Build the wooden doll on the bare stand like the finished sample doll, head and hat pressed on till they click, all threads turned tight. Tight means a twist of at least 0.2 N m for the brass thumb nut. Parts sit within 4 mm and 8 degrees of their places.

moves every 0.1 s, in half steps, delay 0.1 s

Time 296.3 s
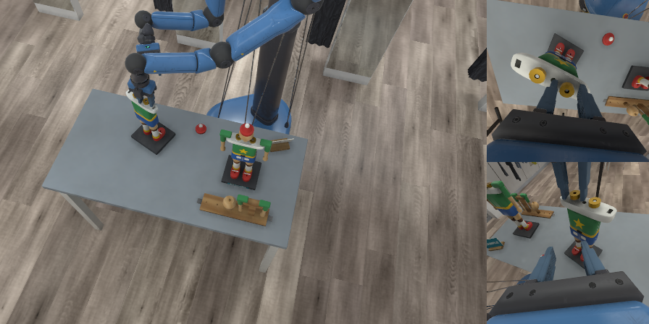C564 R421836515516556418402500481050e483822593 L419832478499600500600501490039e496783501

L500498500500392500500
L502500501500390500500
L502500501500390500500
L500500500500390500500
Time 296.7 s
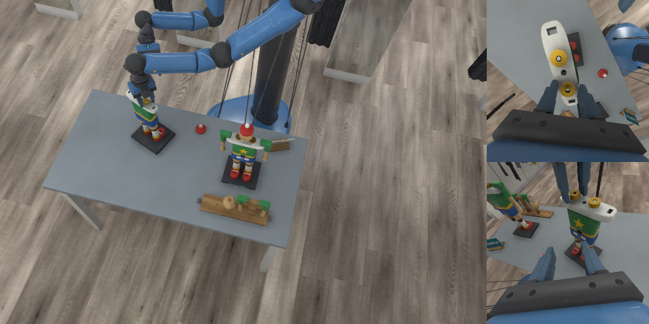C564 R421836515516556418402500481050e483822593 L419832478500600500574500567039e495783501

L500498500502390501500
L500498500502390501500
L500500500500414500500
L500500500500460500500
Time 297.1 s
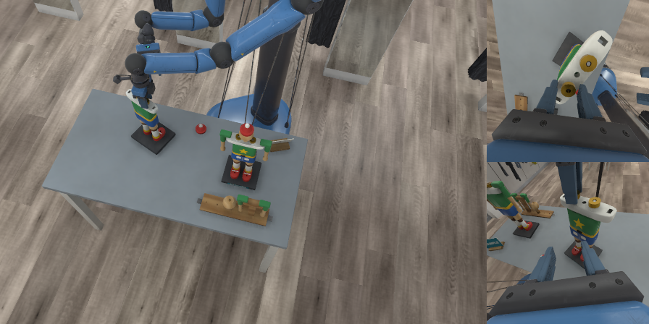C564 R421836515516556418402500481050e483822593 L419832478500600500502500600039e495783501

L500500500500490500500
hold
L500498500500500500461
hold
hold
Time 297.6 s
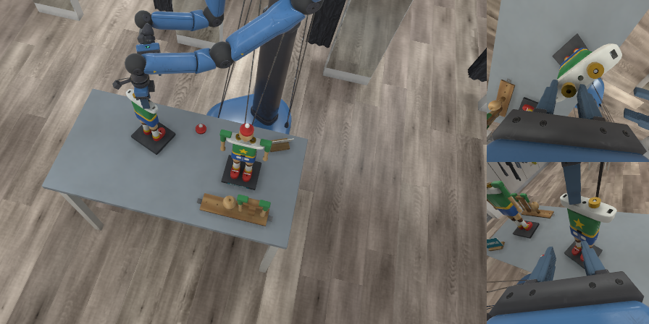C564 R421836515516556418402500481050e483822593 L419832478500600500492500600039e495783501

hold
L502500501
hold
hold
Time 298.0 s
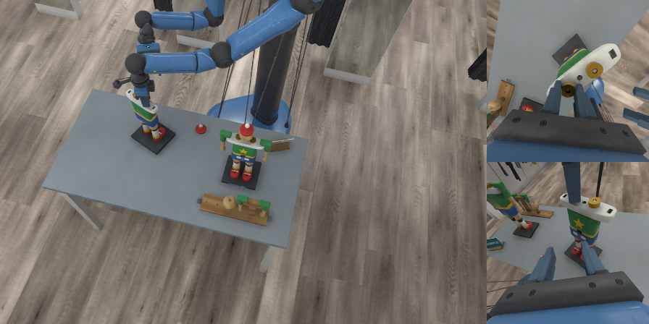C564 R421836515516556418402500481050e483822593 L419832478500600500492500600026e495783501

hold
L501500498498526499500
L501500498498570499500
L501500498499600502500
L501500498499608502500
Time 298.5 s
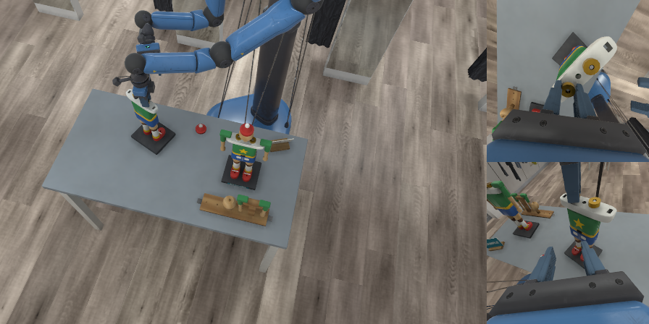C564 R421836515516556418402500481050e483822593 L419832478500600500527500596026e495783501

L501500498498610499500
L501500498498610499500
L503500500500610500500
L503500500500610500500
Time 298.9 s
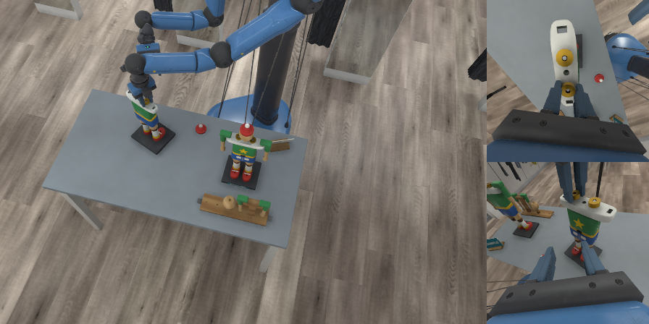C564 R421836515516556418402500481050e483822593 L419832478500600500584500554026e495783501

L503500500500610500500
L503500500500610500500
L503500500500610500500
L504500501500610500500
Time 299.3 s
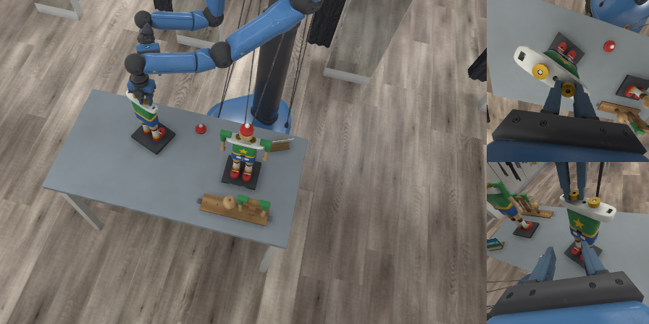C564 R421836515516556418402500481050e483822593 L419832478500600500597500474026e495783501

L504500501500610500500
L504500501500610500500
L504500501500610500500
L506500499500610500500
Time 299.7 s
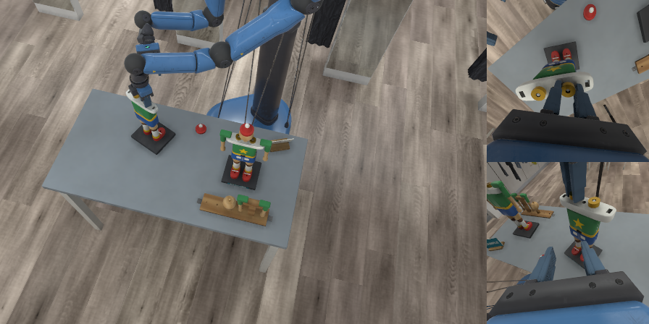C564 R421836515516556418402500481050e483822593 L419832478500600500536500407026e495783501

L506500499498610499500
L506500499498610499500
L506500499498610499500
L504500498498610499500
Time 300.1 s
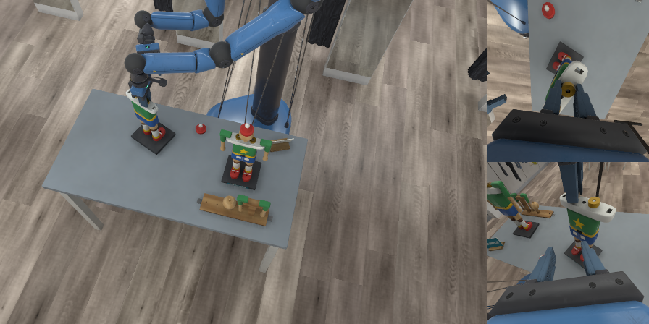C564 R421836515516556418402500481050e483822593 L419832478499600500455500411026e495783501

L505500496498610499500
L505500496500610500500
L505500496500610500500
L505500496497610500500
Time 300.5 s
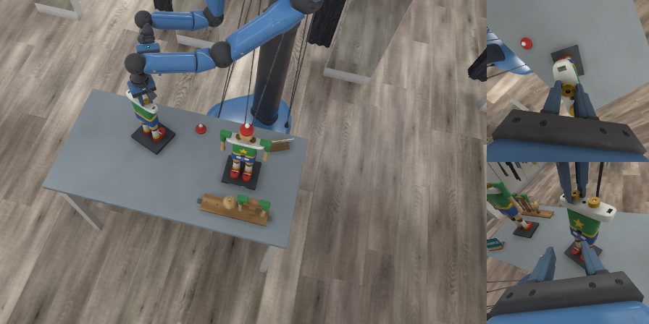C564 R421836515516555418402500481050e483822593 L419832479500600501403500474026e495783501

L502500497497608500500
L502500497500610500500
L502500497500610500500
L502500497500610500500
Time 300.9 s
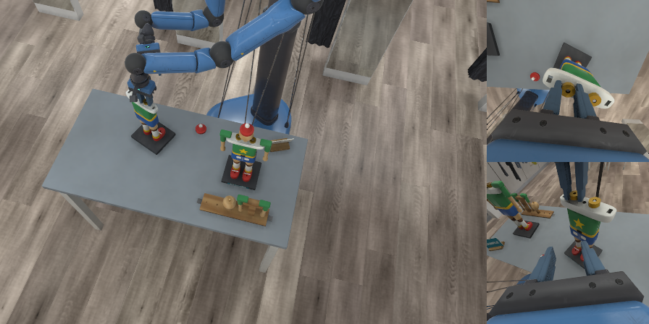C564 R421836515516556418402500481050e483822593 L419832478500600500416500554026e495783501

L502500497500586500500
L502500497500540500500
hold
hold
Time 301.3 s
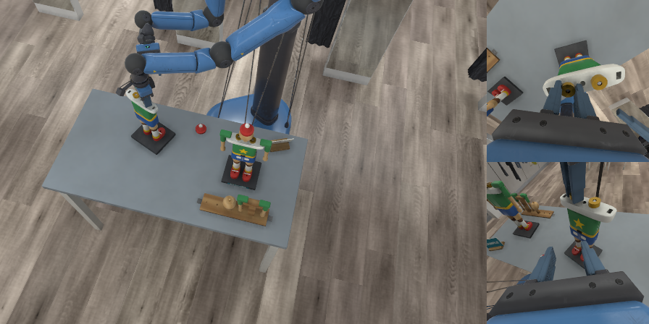C564 R421836515516556418402500481050e483822593 L419832478500600500451500587026e495783501

L502500497500500500513
hold
hold
hold
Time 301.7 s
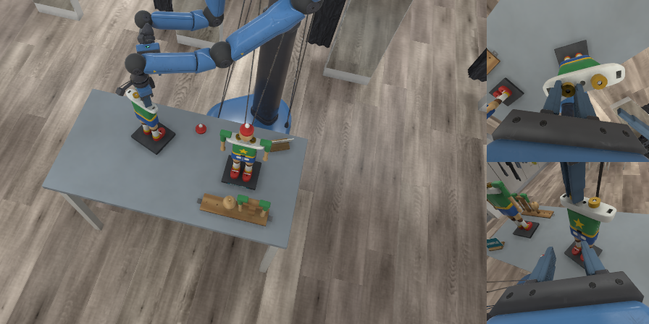C564 R421836515516556418402500481050e483822593 L419832478500600500452500588026e495783501

hold
hold
L499500502499492502500
L499500502500452500500
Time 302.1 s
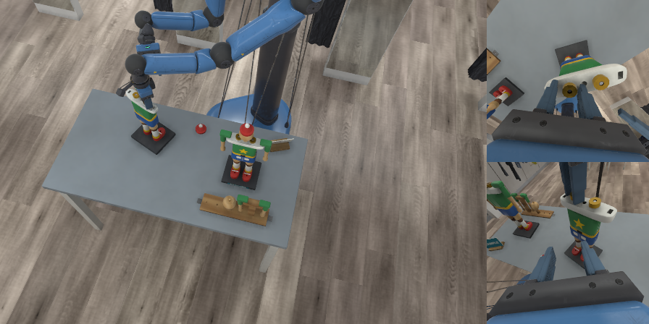C564 R421836514516556418402500481050e483822593 L419832478499600500450500586039e496783501

L500498503500412500500
L500498500500394500500
L500500500500390500500
L501500498500390500500
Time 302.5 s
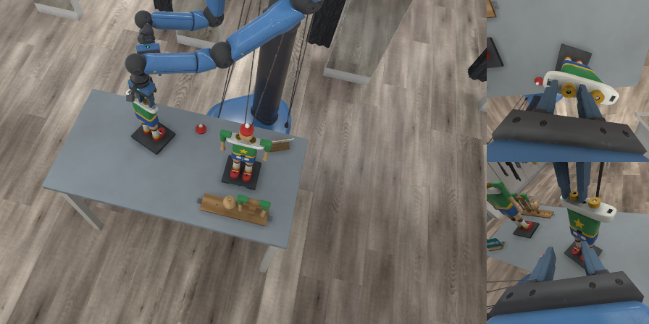C564 R421836515516556418402500481050e483822593 L419832478500600500404500529039e496783501

L500500500500390500500
L500498500500390500500
L500498500500390500500
L502500501500390500500
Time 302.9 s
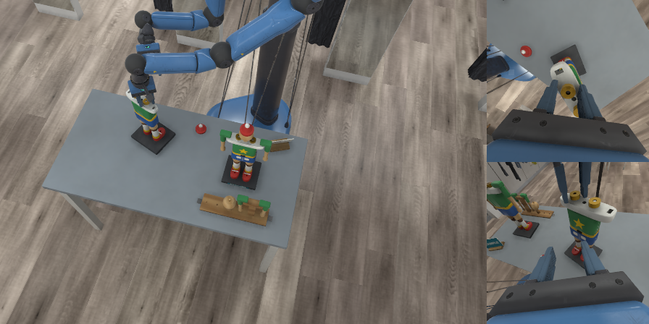C564 R421836515516556418402500481050e483822593 L419832478500600500414500449039e495783501

L502500501502390501500
L500500500502390501500
L500498500500390500500
L500498500500392500500
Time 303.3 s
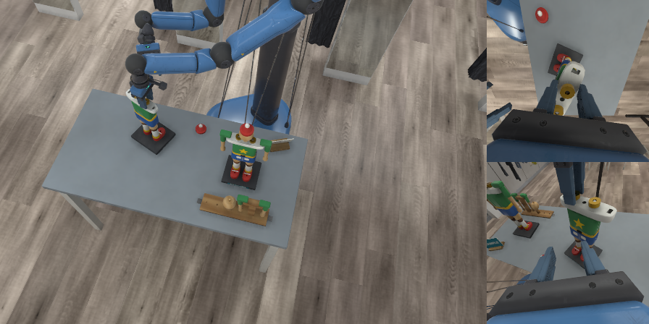C564 R421836515516556418402500481050e483822593 L419832478500600500480500402039e496783501

L500500500500392500500
L500500500500390500500
L500498500500390500500
L502498501502390501500
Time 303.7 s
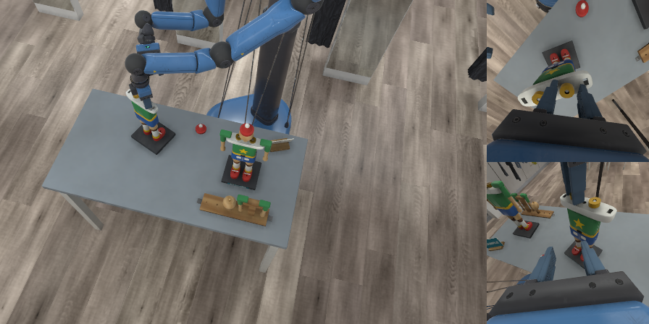C564 R421836515516556418402500481050e483822593 L419832478500600499559500419039e495783501

L502500501502390501500
L500500500500390500500
L500500500500390500500
L500500500500390500500
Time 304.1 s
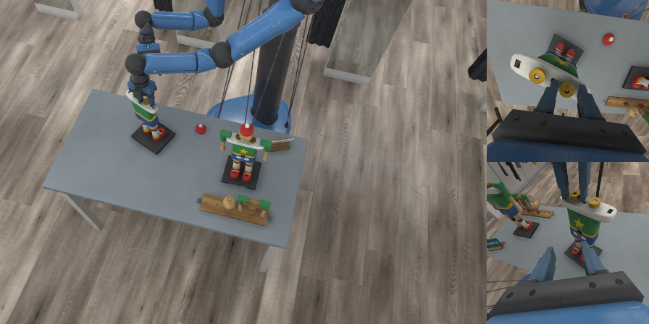C564 R421836515516556418402500481050e483822593 L419832478500600500599500490039e495783501

L500500500500390500500
L500498500502390501500
L502498501502390501500
L503500500500390500500
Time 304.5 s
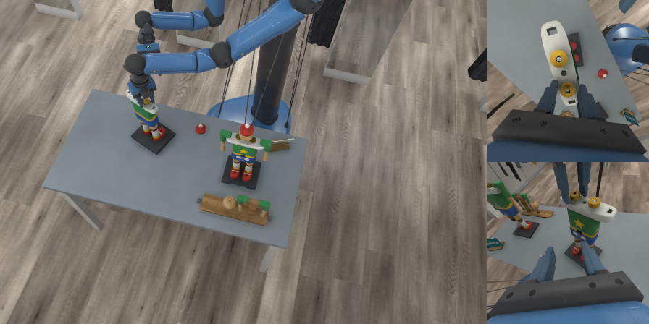C564 R421836515516556418402500481050e483822593 L419832478500600500581500559039e495783501

L500500500500392500500
L500500500500390500500
L500498500500398500500
L500498500500436500500
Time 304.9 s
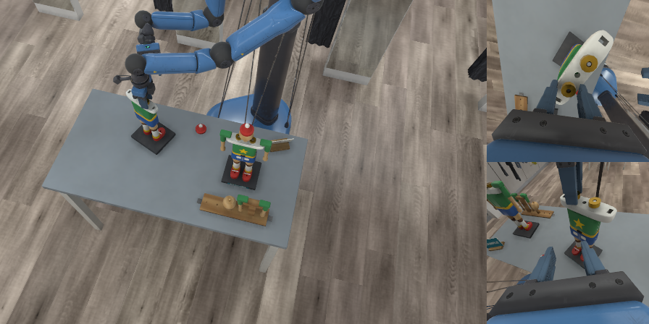C564 R421836515516556418402500481050e483822593 L419832478500600500503500600039e496783501

hold
hold
L502500501500500500461
hold
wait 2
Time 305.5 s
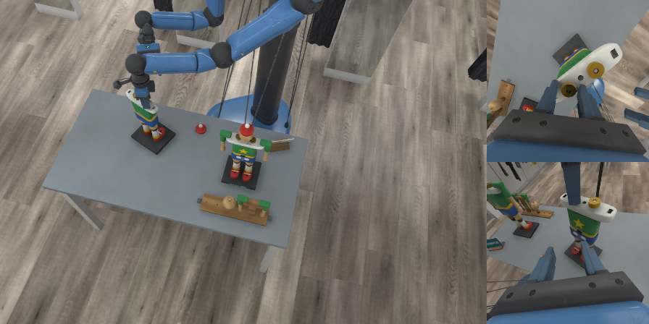C564 R421836515516556418402500481050e483822593 L419832478500600500492500600039e496783501

hold
hold
L500500497500508500500
L500500497500546500500
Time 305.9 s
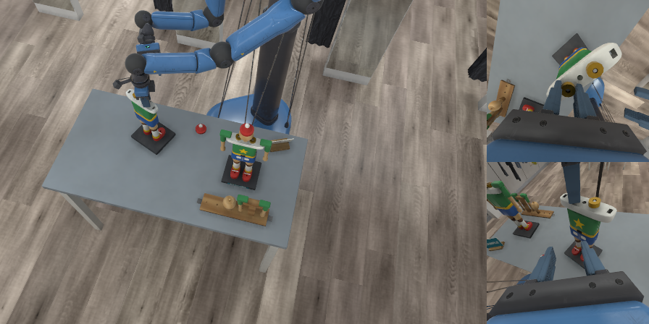C564 R421836515516556418402500481050e483822593 L419832478500600500493500600026e495783501

L500500497499588502500
L500500500499606502500
L500500500500610500500
L500500500498610499500
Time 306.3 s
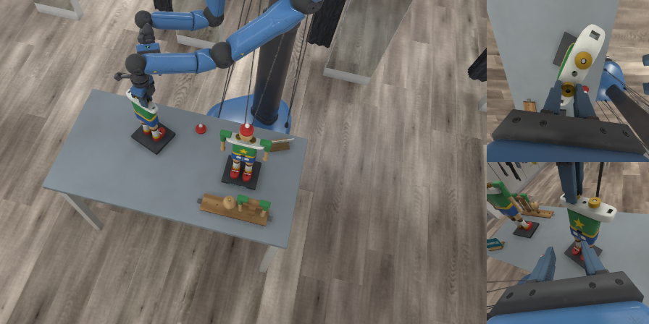C564 R421836515516556418402500481050e483822593 L419832478500600500555500584026e496783501

L500500500498610499500
L502500501500610500500
L502500501500610500500
L502500501500610500500
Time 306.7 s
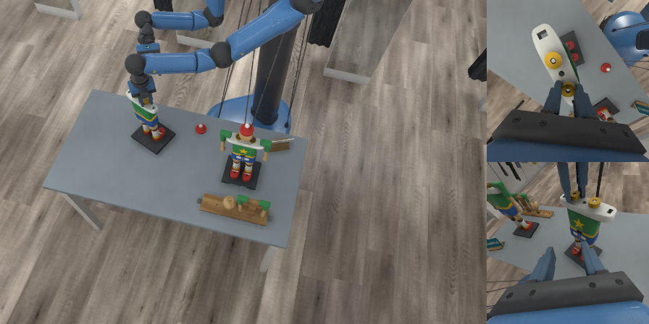C564 R421836515516556418402500481050e483822593 L419832478500600500597500525026e495783501

L503500502500610500500
L503500502500610500500
L504500501500610500500
L504500501500610500500
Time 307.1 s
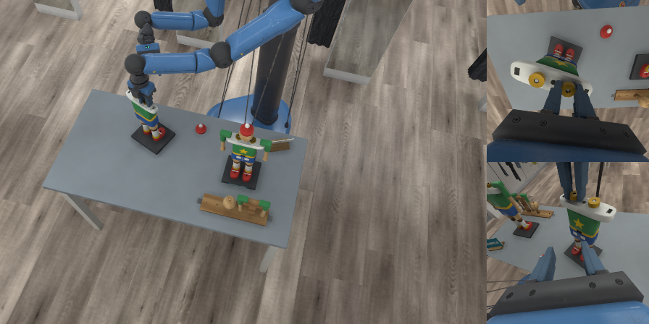C564 R421836515516556418402500481050e483822593 L419832478500600500578500437026e495783501

L504500501500610500500
L506500502500610500500
L507500500498610499500
L506500499498610499500
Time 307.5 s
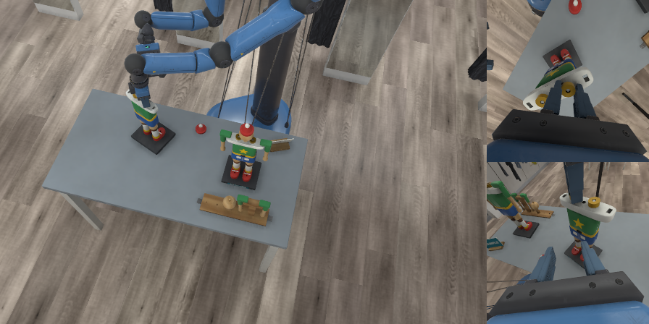C564 R421836515516556418402500481050e483822593 L418833478499600500505500400026e495783501

L507500497498610499500
L507500497498610499500
L507500497498610499500
L505500496498610499500
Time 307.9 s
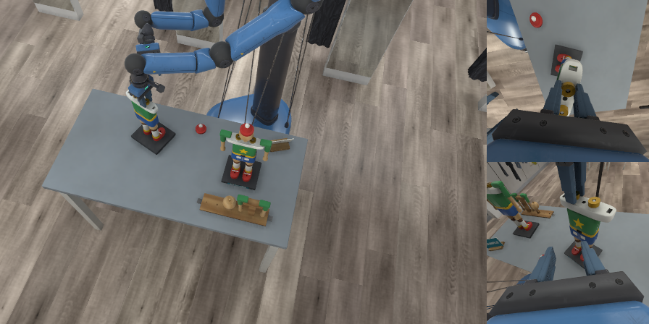C564 R421836515516555418402500481050e483822593 L418833479499600501429500429026e495783501

L505500496497610500500
L505500496497610500500
L503500495497610500500
L503500495498610499500
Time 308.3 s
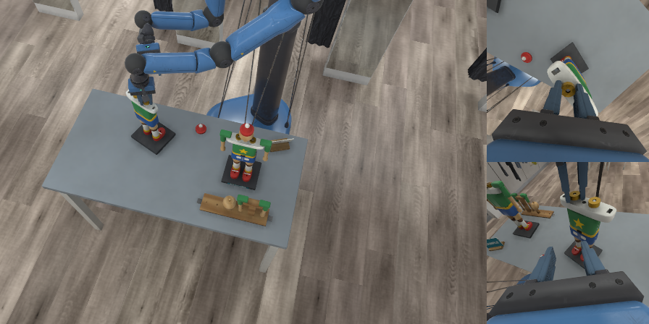C564 R421836515516556418402500481050e483822593 L419833479500600500400500505026e496783501

L503500495498608499500
L503500495499608502500
L502500494499602502500
L501500496498564499500
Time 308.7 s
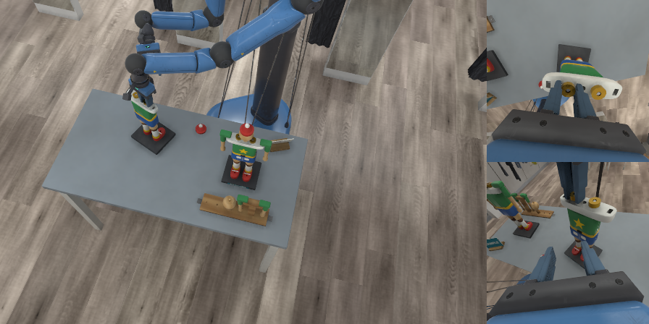C564 R421836515516556418402500481050e483822593 L419833479499600500436499577026e496783501

L501500496498522499500
hold
hold
L501500496499500502513
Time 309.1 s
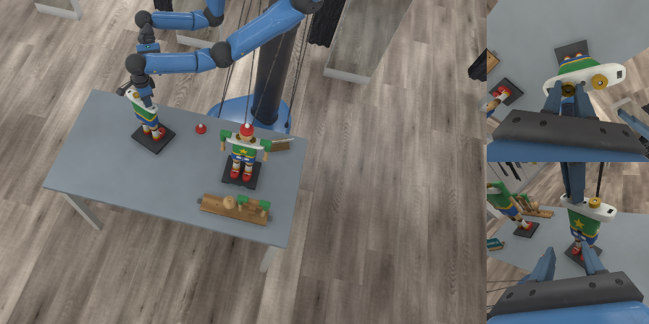C564 R421836515516556418402500481050e483822593 L419833478500600500452500588026e495783501

hold
hold
hold
hold
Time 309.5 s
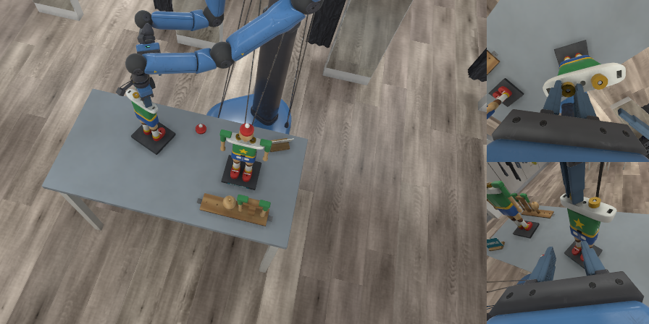C564 R421836515516556418402500481050e483822593 L419833478499600500452500588034e496783501

hold
L499500502500490500500
L500498503500452500500
L502498501500412500500
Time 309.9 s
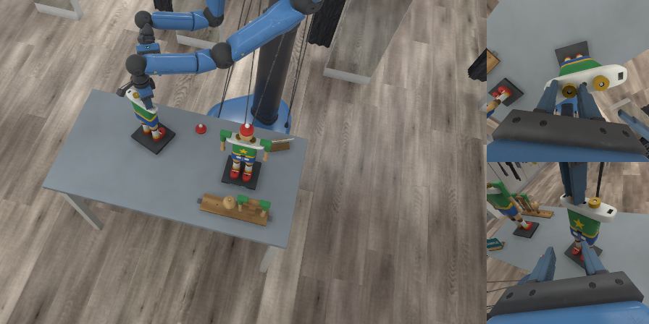C564 R421836514516556418402500481050e483822593 L419833478499600500445500584039e496783501

L500500500500394500500
L500500500500392500500
L500498500500390500500
L500500500500390500500
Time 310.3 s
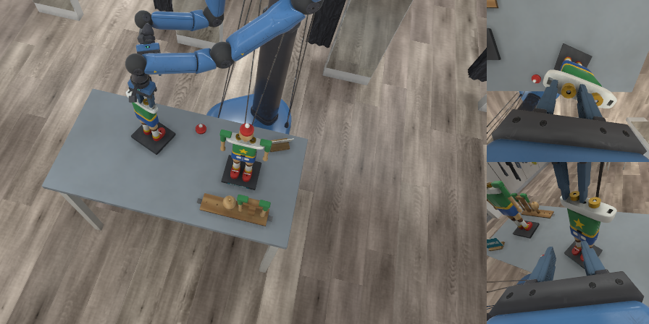C564 R421836515516556418402500481050e483822593 L419833478499600499402500520039e496783501

L500500500502390501500
L502498501502390501500
L502498501500390500500
L500500500500390500500
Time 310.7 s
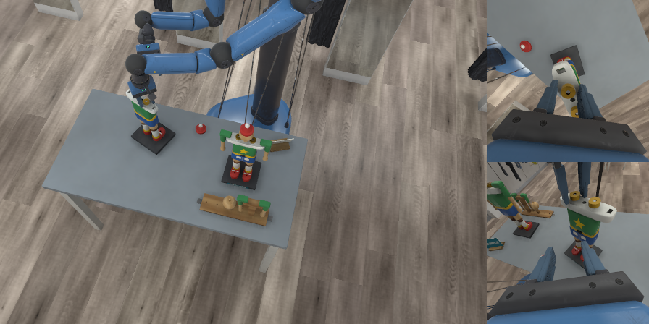C564 R421836515516556418402500481050e483822593 L419833478499600500420499440039e496783501

L500500500500390500500
L500500500502390501500
L500500500502390501500
L501500498500390500500
